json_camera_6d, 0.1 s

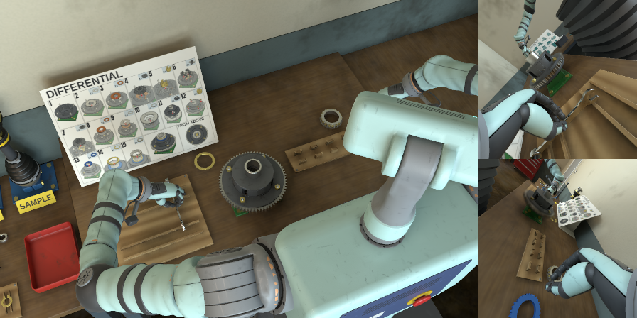R 396 -128 1300, -1 52 85, -99 -13 7, 0, tips 13 30 105, 14 48 105, 5 37 63. L -176 123 1265, 16 49 86, -91 41 -7, 1, tips 13 -34 103, 18 -48 104, 4 -48 104. Base. Camera 1180, -1 -52 -85
{"right": {"position": [0.396, -0.128, 1.300], "rotation": [-0.148, 0.844, -0.516, -0.989, -0.131, 0.069], "gripper": 0.000, "thumb": [0.013, 0.030, 0.105], "index": [0.014, 0.048, 0.105], "middle": [0.005, 0.037, 0.063]}, "left": {"position": [-0.176, 0.123, 1.265], "rotation": [0.381, 0.771, -0.511, -0.911, 0.407, -0.067], "gripper": 0.001, "thumb": [0.013, -0.034, 0.103], "index": [0.018, -0.048, 0.104], "middle": [0.004, -0.048, 0.104]}, "base": [0.000, 0.000, 0.000]}

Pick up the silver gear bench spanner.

{"right": {"position": [0.396, -0.128, 1.300], "rotation": [-0.148, 0.844, -0.516, -0.989, -0.131, 0.069], "gripper": 0.000, "thumb": [0.013, 0.030, 0.105], "index": [0.013, 0.047, 0.106], "middle": [0.005, 0.037, 0.063]}, "left": {"position": [-0.178, 0.124, 1.265], "rotation": [0.378, 0.770, -0.515, -0.885, 0.464, 0.045], "gripper": 0.000, "thumb": [0.013, -0.034, 0.103], "index": [0.017, -0.047, 0.103], "middle": [0.004, -0.048, 0.104]}, "base": [0.000, 0.000, 0.000]}
